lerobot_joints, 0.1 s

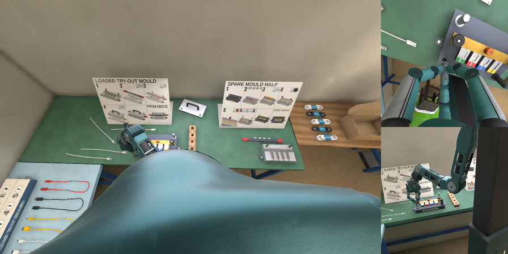R joints -25 8 99 24 -75 140, 419 204 94, 0 -2 -100, -43 -90 2, 7, tips 0 -11 151, 10 6 152, -11 6 151. Torso joints 836. Base. Camera 92 -15 861, 45 -11 -89, -24 -97 0
{"j1.pos": -25.0, "j2.pos": 7.6, "j3.pos": 98.5, "j4.pos": 24.3, "j5.pos": -75.4, "j6.pos": 140.5, "grip.pos": 5, "thumb_x.pos": 0.0, "thumb_y.pos": -11.2, "thumb_z.pos": 151.3, "index_x.pos": 10.1, "index_y.pos": 5.8, "index_z.pos": 151.8, "middle_x.pos": -11.1, "middle_y.pos": 6.4, "middle_z.pos": 151.3, "t1.pos": 835.7, "forward.pos": 0.0, "left.pos": 0.0, "turn_left.pos": 0.0}

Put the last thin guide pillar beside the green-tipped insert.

{"j1.pos": -25.0, "j2.pos": 7.3, "j3.pos": 97.2, "j4.pos": 24.7, "j5.pos": -73.6, "j6.pos": 139.5, "grip.pos": 13, "thumb_x.pos": 0.0, "thumb_y.pos": 11.3, "thumb_z.pos": 136.6, "index_x.pos": -19.9, "index_y.pos": -11.1, "index_z.pos": 126.9, "middle_x.pos": 17.8, "middle_y.pos": -9.5, "middle_z.pos": 128.5, "t1.pos": 835.8, "forward.pos": 0.0, "left.pos": 0.0, "turn_left.pos": 0.0}
